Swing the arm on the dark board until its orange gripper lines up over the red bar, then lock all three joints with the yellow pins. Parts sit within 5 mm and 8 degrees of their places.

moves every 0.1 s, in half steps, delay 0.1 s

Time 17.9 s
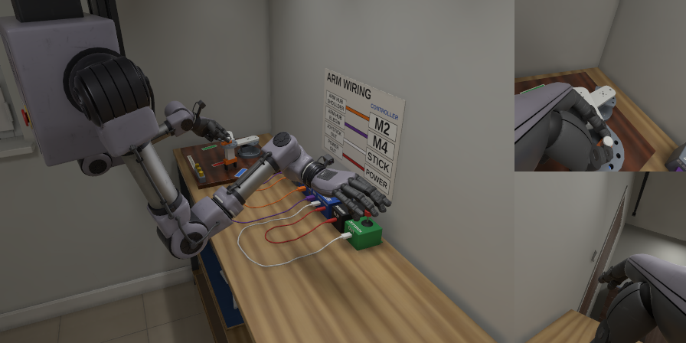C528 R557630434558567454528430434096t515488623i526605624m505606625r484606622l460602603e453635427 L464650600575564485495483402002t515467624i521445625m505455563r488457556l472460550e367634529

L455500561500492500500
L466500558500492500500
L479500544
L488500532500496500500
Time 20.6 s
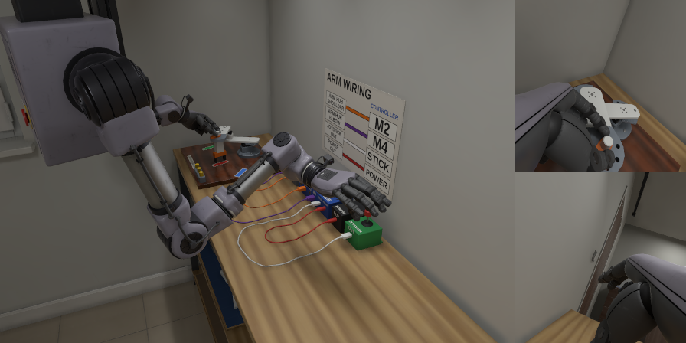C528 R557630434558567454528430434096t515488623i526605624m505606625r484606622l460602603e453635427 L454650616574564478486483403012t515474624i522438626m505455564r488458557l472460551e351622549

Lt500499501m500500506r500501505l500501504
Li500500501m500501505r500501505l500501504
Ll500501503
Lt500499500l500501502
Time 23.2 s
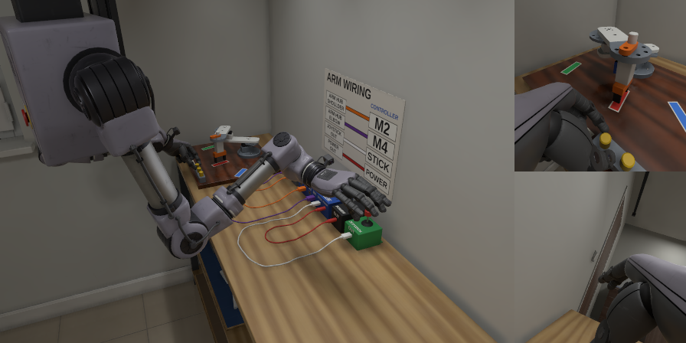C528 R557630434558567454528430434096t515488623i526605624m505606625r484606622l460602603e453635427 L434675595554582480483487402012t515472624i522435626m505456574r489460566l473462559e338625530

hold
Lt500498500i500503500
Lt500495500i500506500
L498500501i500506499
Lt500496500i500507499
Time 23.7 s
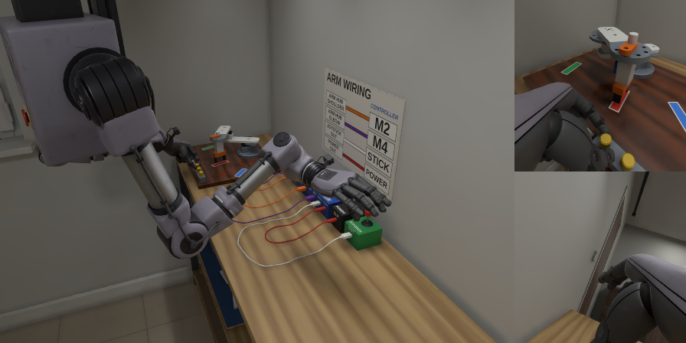C528 R557630434558567454528430434096t515488623i526605624m505606625r484606622l460602603e453635427 L434675595554582480483487402007t515469624i522439626m505456574r489460566l473462559e338625530

Lt500496500i500501500
Lt500496499i499505499m500500499r500500499
Lt501491497i499510496m500500497r500500497l500500498
Lt501488496i499515494
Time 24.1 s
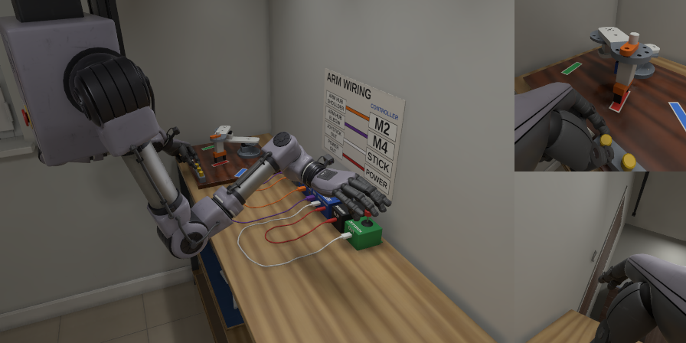C528 R557630434558567454528430434096t515488623i526605624m505606625r484606622l460602603e453635427 L434675595554582480483487402004t515467624i522441626m505456574r489460566l473462559e338625531

Lm500500497r500500497l500500497
Lt502486496i499514495m500500497r500500497
Lm500500497r500500497l500500498
Li499515494m500500497r500500497l500500498
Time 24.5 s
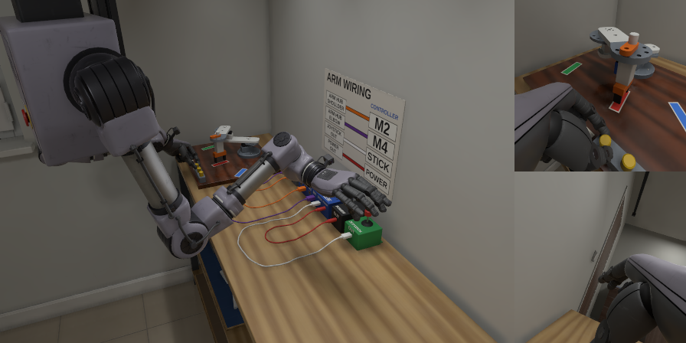C528 R557630434558567454528430434096t515488623i526605624m505606625r484606622l460602603e453635427 L434675595554582480483487402002t514467624i521442625m505456570r489460561l473462556e338625531

Lt503486495m500500497r500499497l500500498
Lt503485495m500500497r500499497l500499498
Lm500500497l500499498
Lm500500497r500499498l500499498
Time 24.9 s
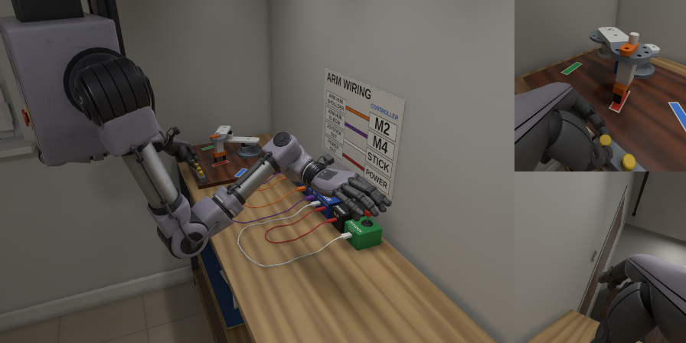C528 R557630434558567454528430434096t515488623i526605624m505606625r484606622l460602603e453635427 L434675595554582480483487402002t514466624i521442625m505456566r488459558l473462553e338625531

hold
Lm500499498r500499499l500499499
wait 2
L498494500
L498486500
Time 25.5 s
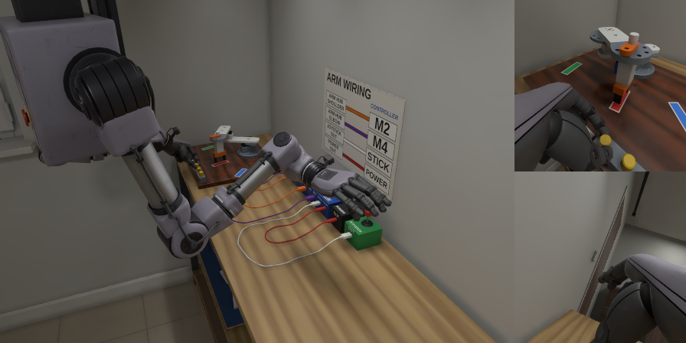C528 R557630434558567454528430434096t515488623i526605624m505606625r484606622l460602603e453635427 L434675595554582480483487402003t514466624i521442625m505455562r488458556l472460551e338625531

L500478500
L500472500
L500468500
L502462500
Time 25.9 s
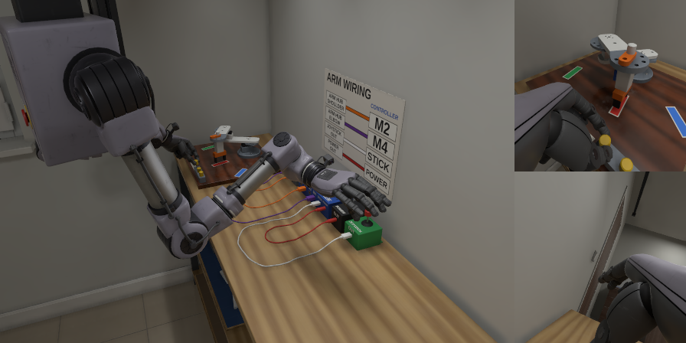C528 R557630434558567454528430434096t515488623i526605624m505606625r484606622l460602603e453635427 L433670595554582480483487402003t514466624i521442625m505455562r488458556l472460551e336623532

L505448503
L511430507
L523418516
L537410525
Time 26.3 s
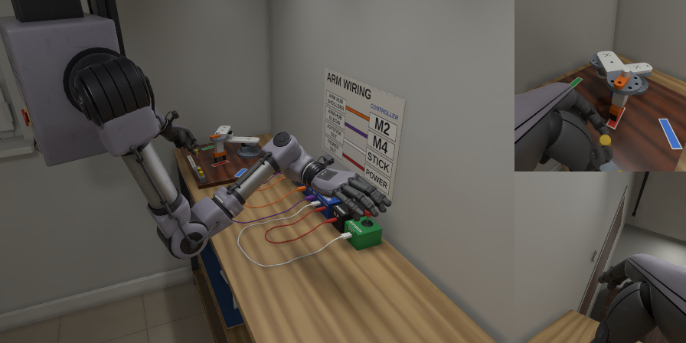C528 R557630434558567454528430434096t515488623i526605624m505606625r484606622l460602603e453635427 L435658596554582480484487402003t514466624i521442625m505455562r488458556l472460551e333619539

L554418533
L564428542
L573446548
L580460552
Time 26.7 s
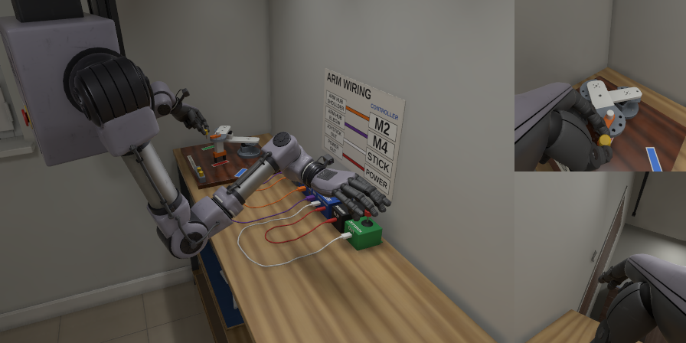C528 R557630434558567454528430434096t515488623i526605624m505606625r484606622l460602603e453635427 L447641604554582480483487402003t514466624i521442625m505455562r488458556l472460551e343618549

L588474555
L590486556
L587498557t505486496r500499500l500499499
L587508557
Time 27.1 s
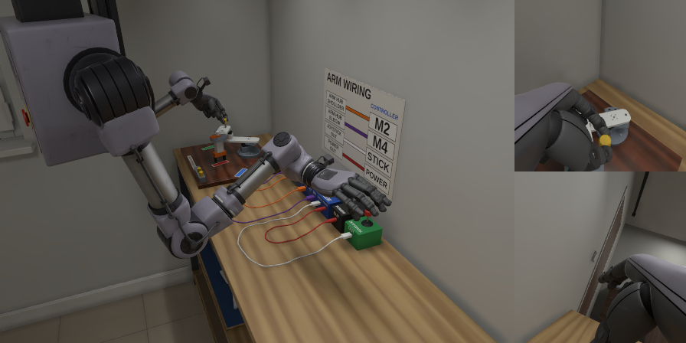C528 R557630434558567454528430434096t515488623i526605624m505606625r484606622l460602603e453635427 L465637616554582479483486402003t514466624i521442625m505455562r488458556l472460551e372624552

L585520557
L581530556
L577546555
L569558549
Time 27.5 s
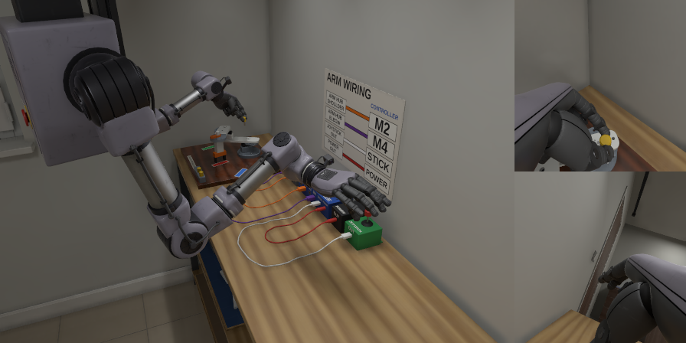C528 R557630434558567454528430434096t515488623i526605624m505606625r484606622l460602603e453635427 L483641628554582479482486403003t515467624i521442625m505455562r488457556l472459550e397620554

L547566536
L526564522
L510554511
L501540504
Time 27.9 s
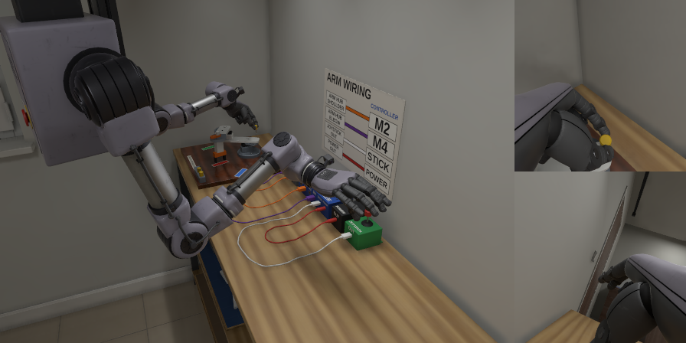C528 R557630434558567454528430434096t515488623i526605624m505606625r484606622l460602603e453635427 L492653634554582479482486403003t516467624i521442625m505455562r488457556l472459550e411613555

L498524501t503485495
hold
hold
hold
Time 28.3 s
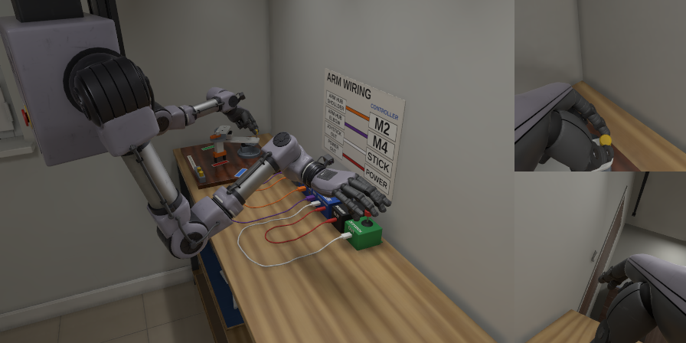C528 R557630434558567454528430434096t515488623i526605624m505606625r484606622l460602603e453635427 L492657635554582480483487402003t515467624i521442625m505455562r488457556l472459550e412612555

hold
L500502500
L502504500
L502506500
L500506500
L500506500
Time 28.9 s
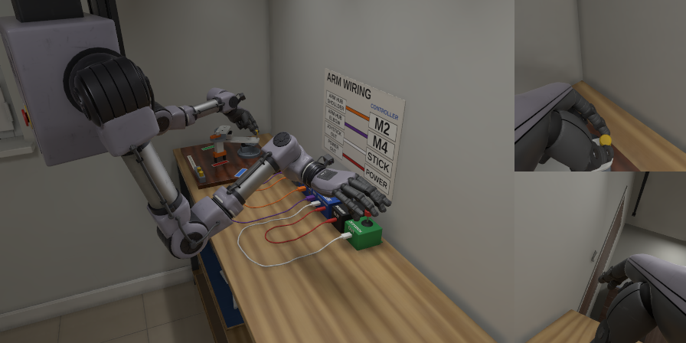C528 R557630434558567454528430434096t515488623i526605624m505606625r484606622l460602603e453635427 L493658635554582480483487402003t515467624i521442625m505455562r488457556l472459550e412612555

L500506500
L500506500
L500506500
L500508500
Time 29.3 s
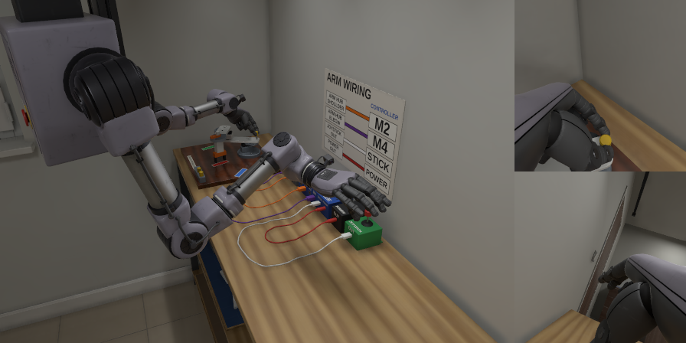C528 R557630434558567454528430434096t515488623i526605624m505606625r484606622l460602603e453635427 L493659635554582480483487402003t515467624i521442625m505455562r488457556l472459550e413612555

L500508500
L500508500
L500510500
L500510500
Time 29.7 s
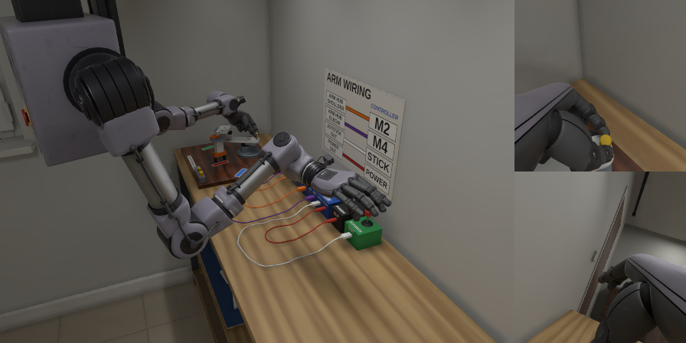C528 R557630434558567454528430434096t515488623i526605624m505606625r484606622l460602603e453635427 L492661635554582480483487402003t515467624i521442625m505455562r488457556l472459550e413612555

L500510500
L502510500
L502508500
L502504500
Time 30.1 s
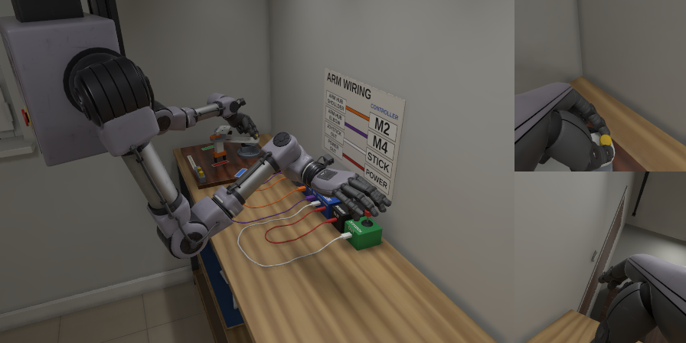C528 R557630434558567454528430434096t515488623i526605624m505606625r484606622l460602603e453635427 L493663635554582480483487402003t515467624i521442625m505455562r488457556l472459550e413612555

hold
hold
Lt501489497i499512496
Lt501496499i500504499
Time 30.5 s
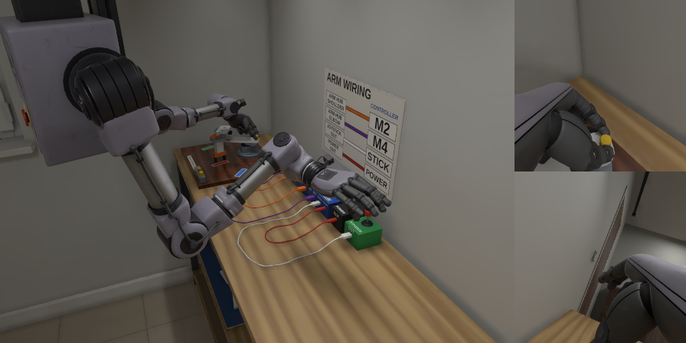C528 R557630434558567454528430434096t515488623i526605624m505606625r484606622l460602603e453635427 L493664635554582480483487402003t515467624i521442625m505455562r488457556l472459550e414611555

Lt500501500i500499500
hold
Lt500501500
Lt500501500i500499500
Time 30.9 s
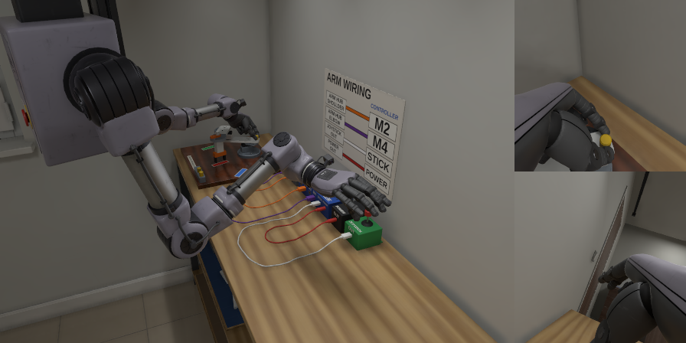C528 R557630434558567454528430434096t515488623i526605624m505606625r484606622l460602603e453635427 L493664635554582480483487402006t515468624i522440626m505455562r488457556l472459550e414611555

Lt500503500i500497500
Lt500507500i501492500m500501503r500501503l500501503
Li501492500m500501506r500501505l501502505
Li501493500m500500506r500501505l501503505
Lt500501500i500497500m500500506r500501505l500502505
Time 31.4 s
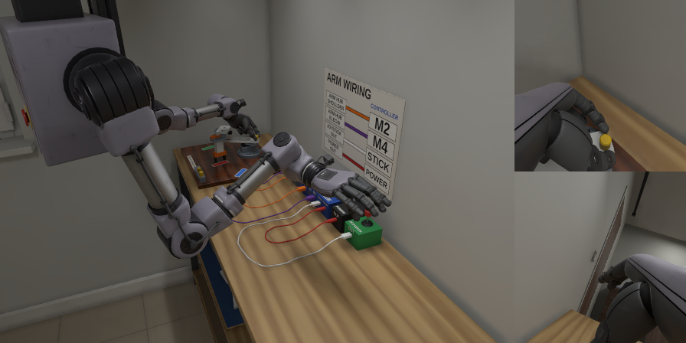C528 R557630434558567454528430434096t515488623i526605624m505606625r484606622l460602603e453635427 L493664635554582480483487402015t515474624i522433626m505456566r488458559l472461553e414611555

Li500500499m500500506r500501504l500500504
Li500501500r500501504l500500503
hold
hold
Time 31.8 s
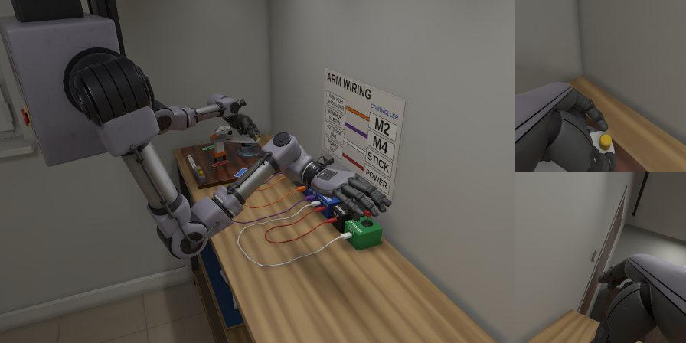C528 R557630434558567454528430434096t515488623i526605624m505606625r484606622l460602603e453635427 L493664635554582480483487402017t515475624i522431625m505456573r489459565l473462559e414611555

L500490500t500497500i500502500m500500501
L500480500i500503500
L498470500t500493498i499508498m500500499r500500499l500500499
L497462497500498498500t500501500i500501500m500501500r500501500l500499500
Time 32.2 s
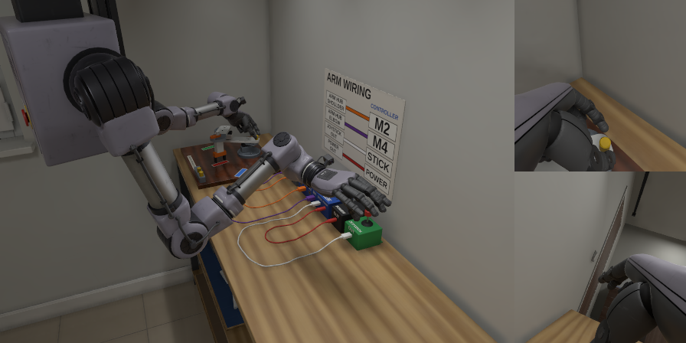C528 R557630434558567454528430434096t515488623i526605624m505606625r484606622l460602603e453635427 L493661635554582480483487402013t515473624i522434626m505456574r489460566l473463559e413612555

L488446491499496496500t501496499i500504499m500500499
L478432480497496493500t500503501i500498501m500500501r500500501l500500501
L463432465497496493500t500499500i500502500
L449440453496494491500t499502501i500497501
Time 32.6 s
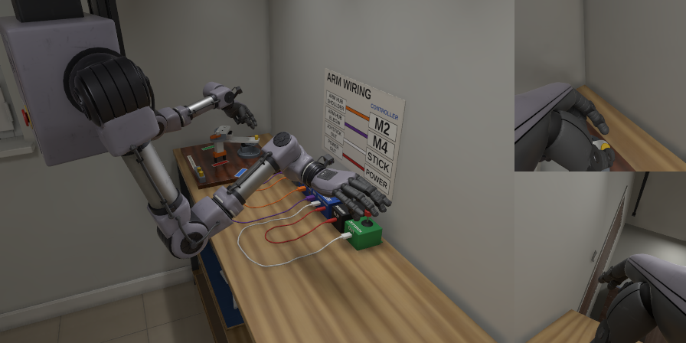C528 R557630434558567454528430434096t515488623i526605624m505606625r484606622l460602603e453635427 L490648632557580481486487402010t515471624i522437625m505456574r489460566l473462560e408616554

L436456440496496491500
L427470434496496491500
L424488431496496493500
L420500430496496493500
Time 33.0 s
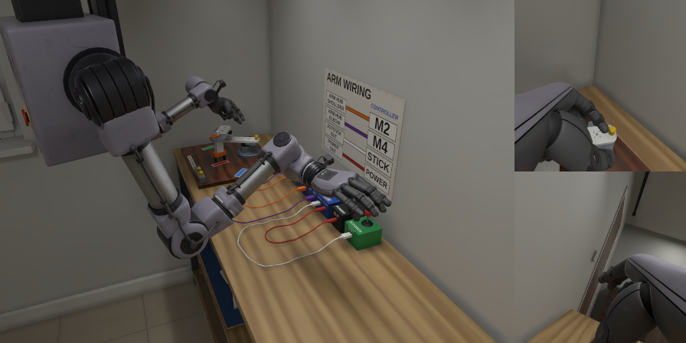C528 R557630434558567454528430434096t515488623i526605624m505606625r484606622l460602603e453635427 L476640619563576483490487401012t515472625i522435626m505456575r489460566l473462560e390625549

L419512432497498493500
L421520434497498493500
L421532434497496493500
L426540438496496491500
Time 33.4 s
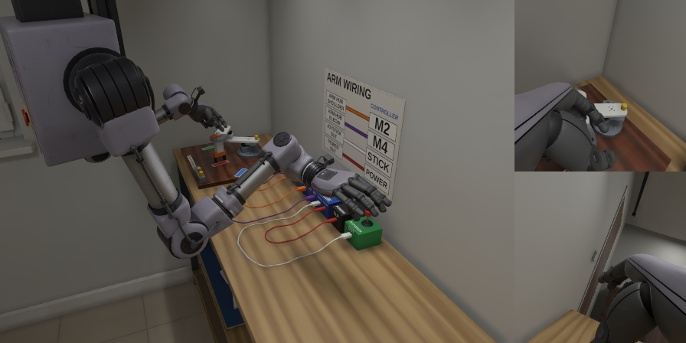C528 R557630434558567454528430434096t515488623i526605624m505606625r484606622l460602603e453635427 L459642605567573484492486401012t515472625i522435626m505456575r489460566l473462560e365629542

L428550440496498493500
L433556445497498493500
L438566450497496493500
L445574454497496493500
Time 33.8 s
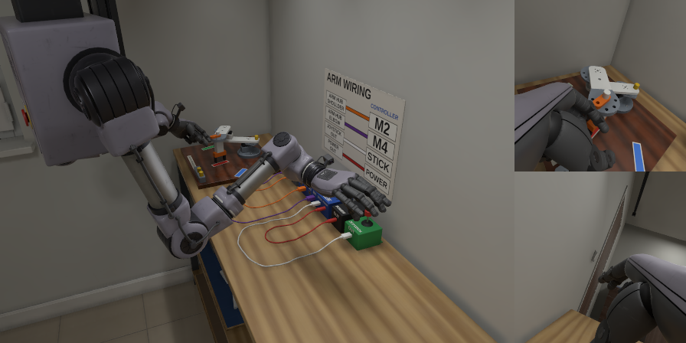C528 R557630434558567454528430434096t515488623i526605624m505606625r484606622l460602603e453635427 L445653593571569485494484401012t515472625i522435626m505456575r489460566l473462560e342626533

L457576465497496493500
L470572479497496493500
L486560491499496494500
L495548495
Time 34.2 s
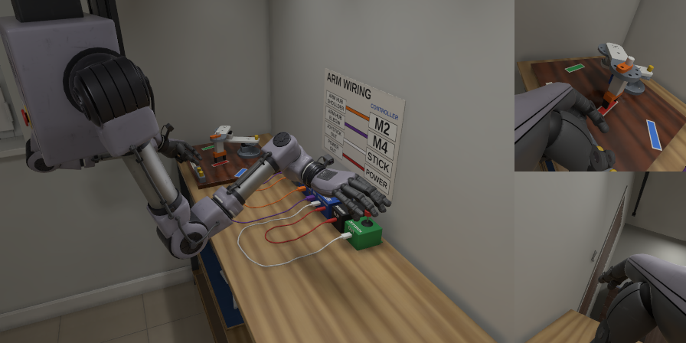C528 R557630434558567454528430434096t515488623i526605624m505606625r484606622l460602603e453635427 L437668587574565486496483402012t515473625i522435626m505456575r489460566l473462560e334626521

L500534498
L500528500
L500516500
hold
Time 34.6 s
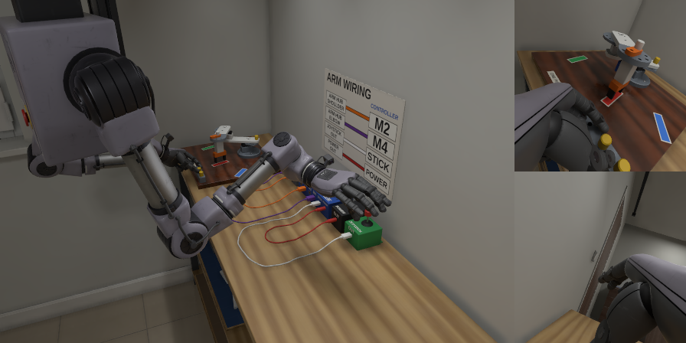C528 R557630434558567454528430434096t515488623i526605624m505606625r484606622l460602603e453635427 L436676586575565486497483401012t515472625i522435626m505456575r489460566l473462560e337628517

L500500502
hold
L500500500t501497500i500503500
Lt500494500i499506500
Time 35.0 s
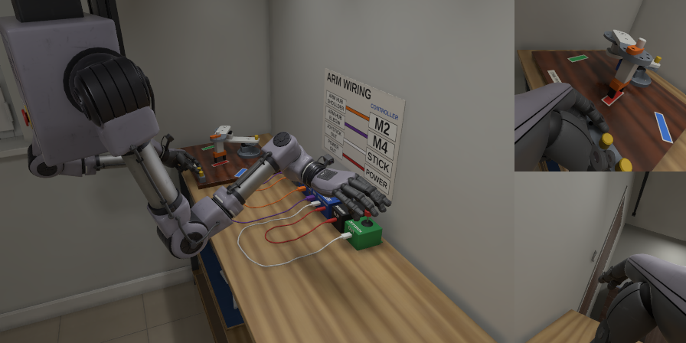C528 R557630434558567454528430434096t515488623i526605624m505606625r484606622l460602603e453635427 L436676586575565487497483401012t515472625i522435626m505456575r489460566l473462560e337628517

Lt500494500i499506500
Lt500495500i499506500
Lt500495500i500502500
Lt501495498i500507497m500500499r500500499l500500499
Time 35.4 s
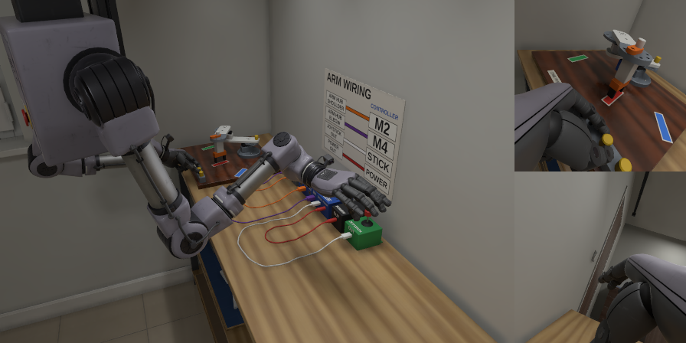C528 R557630434558567454528430434096t515488623i526605624m505606625r484606622l460602603e453635427 L436676586575565487497483401004t515467625i522440627m505456575r489460566l473462560e337628517

Lt501489496i499513495m500500497r500500497l500500497
Lt502485494i499517493
Lm500500497r500500497l500500497
Lt503485495m500500497r500500497
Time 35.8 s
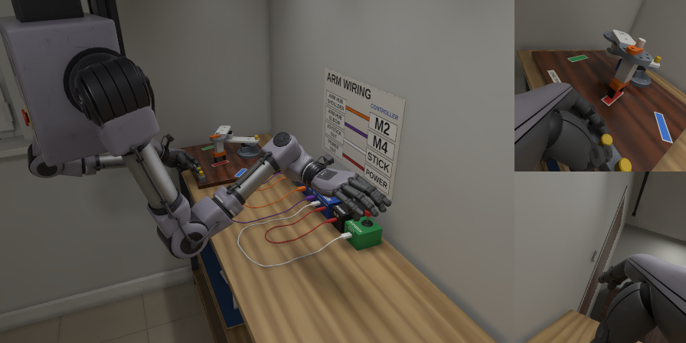C528 R557630434558567454528430434096t515488623i526605624m505606625r484606622l460602603e453635427 L436676586575565487497483401002t514466624i521441626m505456572r489460564l473462557e337628517

Lm500500497r500500497l500500498
Li499516494m500500497r500500497l500500498
hold
L500498500m500500497r500499497l500499498
L500492500
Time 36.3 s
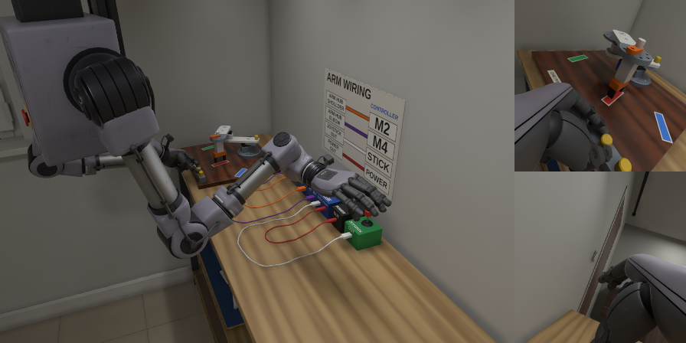C528 R557630434558567454528430434096t515488623i526605624m505606625r484606622l460602603e453635427 L436676586575565487497483401002t514466624i521442626m505456568r489460559l473462554e337628517

L500486500t504485495m500500497r500499498l500499498
L500478500
L500474500m500499498r500499499l500499499
L500468502
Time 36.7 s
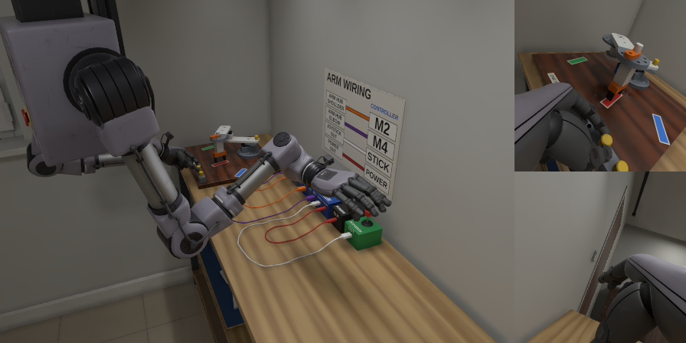C528 R557630434558567454528430434096t515488623i526605624m505606625r484606622l460602603e453635427 L436673586575565487497483401002t513466624i521442626m505456564r488458557l473461552e336627517

L501462504
L506444512
L511430523
L519420541
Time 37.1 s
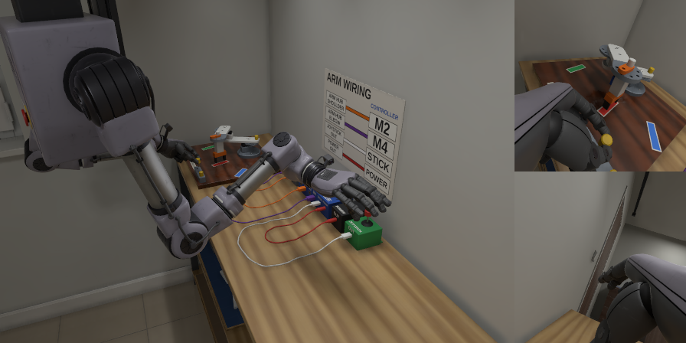C528 R557630434558567454528430434096t515488623i526605624m505606625r484606622l460602603e453635427 L437664587575565487497483401002t514466624i521442626m505455563r488458556l472460551e333625522

L526418557
L533424569
L536432576
L538438583
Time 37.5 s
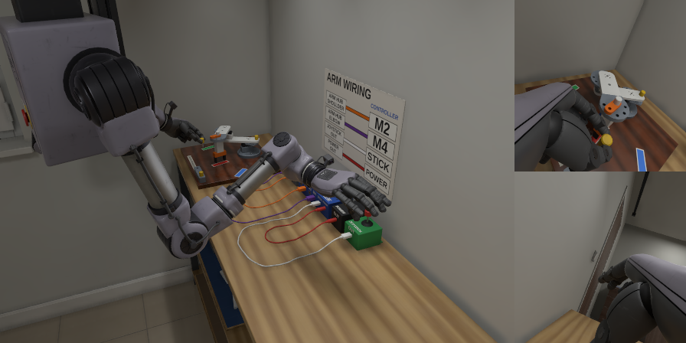C528 R557630434558567454528430434096t515488623i526605624m505606625r484606622l460602603e453635427 L442648598575565486497483402002t514466624i521442626m505455563r488458556l472460551e333618540

L538446585
L539454587
L541462590
L539484581
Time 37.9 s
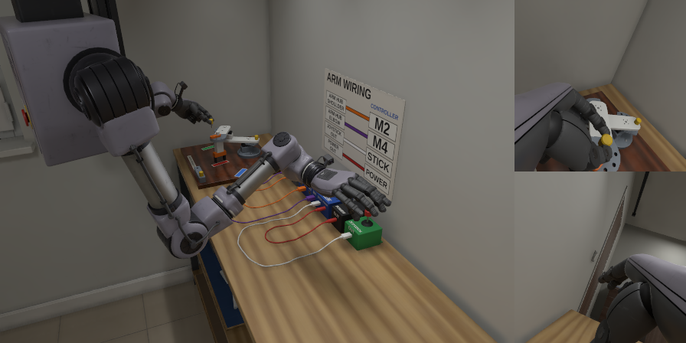C528 R557630434558567454528430434096t515488623i526605624m505606625r484606622l460602603e453635427 L450636616575565486497483402002t514466624i521442626m505455563r488458556l472460551e343615555

L530512565t505485495r500499499l500499499
L519540541
L511556523
L504554509
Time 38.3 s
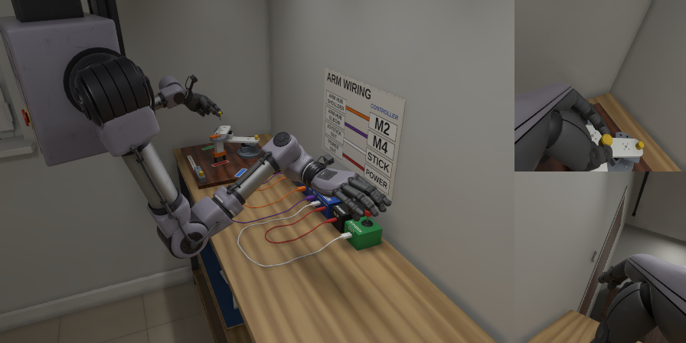C528 R557630434558567454528430434096t515488623i526605624m505606625r484606622l460602603e453635427 L457637631575564486496483402002t514466624i521442626m505455563r488457556l472460551e358617559

L500540500
L498522500
hold
L500502500
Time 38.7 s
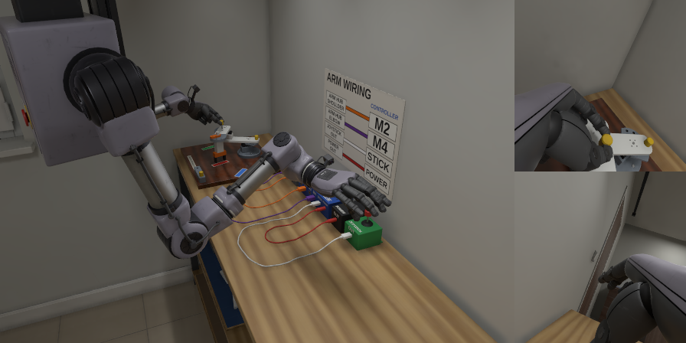C528 R557630434558567454528430434096t515488623i526605624m505606625r484606622l460602603e453635427 L457645632575564486497483402002t514466624i521442626m505455563r488457555l472459551e361620556

hold
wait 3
L500502500
L500504500
L500506500
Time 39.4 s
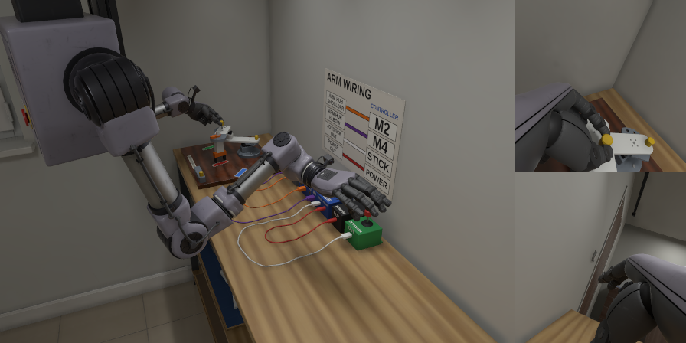C528 R557630434558567454528430434096t515488623i526605624m505606625r484606622l460602603e453635427 L457646632575565487497483401002t514466624i521442626m505455563r488457555l472459551e361621555

L500506500
L500506500
L500506500
L500506500
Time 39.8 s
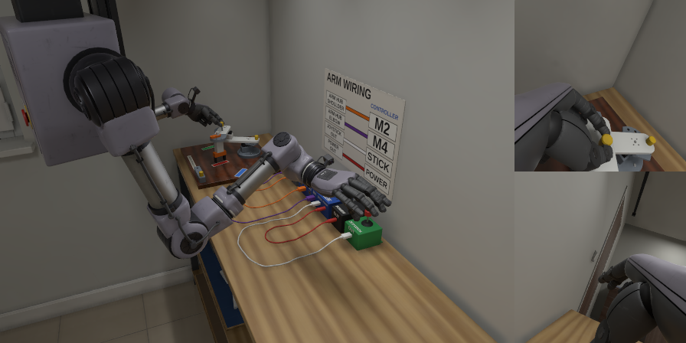C528 R557630434558567454528430434096t515488623i526605624m505606625r484606622l460602603e453635427 L457647632575565487497483401002t514466624i521442626m505455563r488457555l472459551e362621555

L500506500
L500508500
L500508500
L500508500
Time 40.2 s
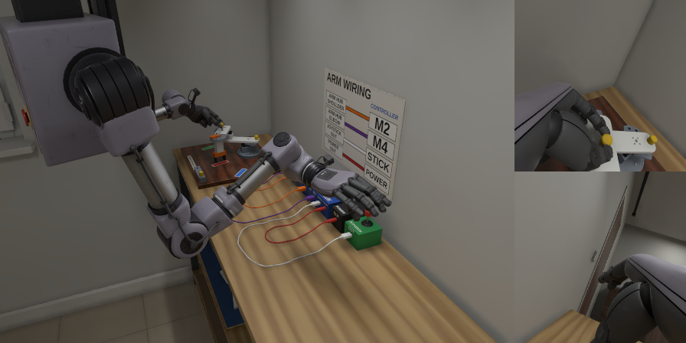C528 R557630434558567454528430434096t515488623i526605624m505606625r484606622l460602603e453635427 L457648632575565487497483401002t514466624i521442626m505455563r488457555l472459551e362621555

L500510500
L500510500
L500510500
L502510500
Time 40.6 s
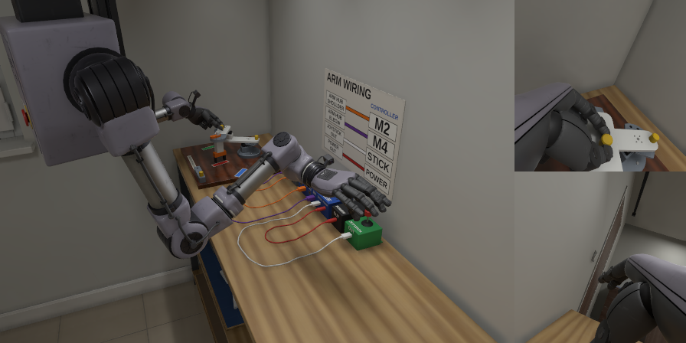C528 R557630434558567454528430434096t515488623i526605624m505606625r484606622l460602603e453635427 L457650632575565486497483401002t515466624i521442626m505455563r488457555l472459551e363622554

L502508500
hold
hold
Lt503488496i499513495
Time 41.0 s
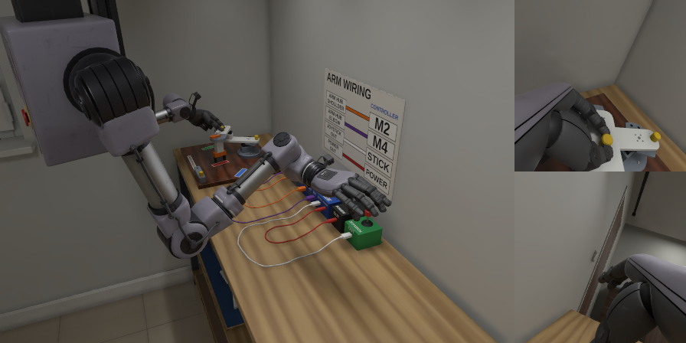C528 R557630434558567454528430434096t515488623i526605624m505606625r484606622l460602603e453635427 L457652632575565487497483401002t515466624i521442626m505455563r488457555l472459551e363622553

Lt501496499i500504499
Lt500501500i500499500
hold
Lt500501500
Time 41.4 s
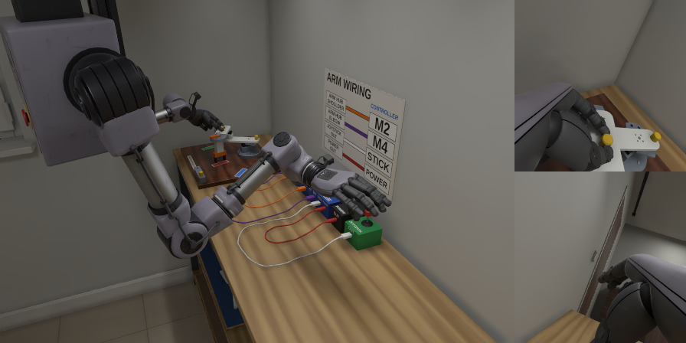C528 R557630434558567454528430434096t515488623i526605624m505606625r484606622l460602603e453635427 L457652632575565487497483401004t515467624i522440626m505455563r488457555l472459551e363622553

Li500499500
Lt500503500i500497500
Lt500507500i501492500m500501503r500501503l500501502
Lt500507500m500501507r500503506l501502505
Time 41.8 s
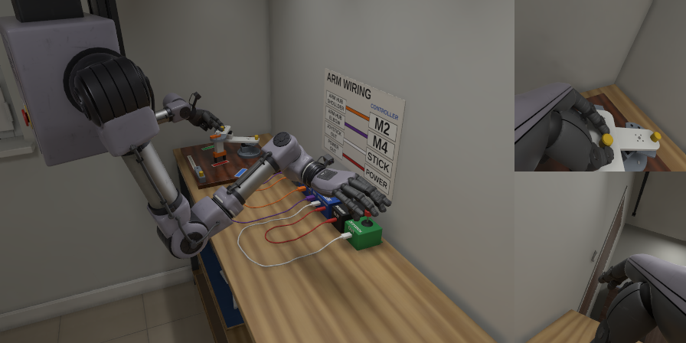C528 R557630434558567454528430434096t515488623i526605624m505606625r484606622l460602603e453635427 L457652632575565487497483401007t515469624i522438626m505455563r488457555l472459551e364622553

Lm500501507r500503506l501503506
Lm500500506r500501506l500502505
Lm500500504r500500505l500500504
Lm500500503
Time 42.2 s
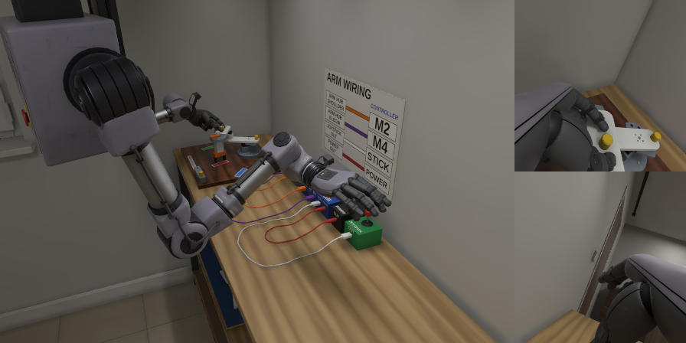C528 R557630434558567454528430434096t515488623i526605624m505606625r484606622l460602603e453635427 L457652632575565487497483401016t515475624i522432626m505457571r489460562l473463557e364622553

Li500499499
Ll500500501
hold
Li500500501
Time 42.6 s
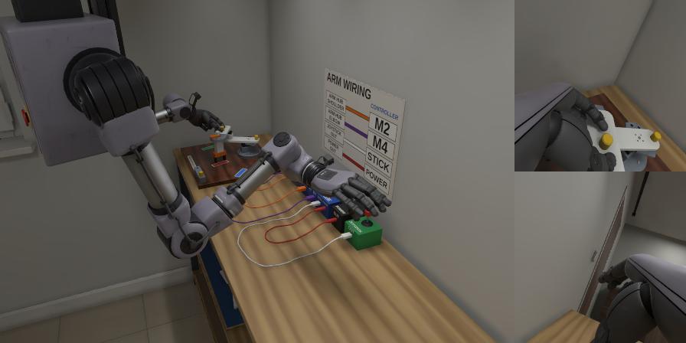C528 R557630434558567454528430434096t515488623i526605624m505606625r484606622l460602603e453635427 L457652632575565487497483401017t515476624i522431625m505457574r489460566l473462560e364622553

L500498500t500499500i500499501
L500490500t501497500i500503500
L500480500
L498468500t501492499i499508498m500500498r500500499l500500498
L499458496498498500500t500499500i500502500m500500501r500500501l500501500
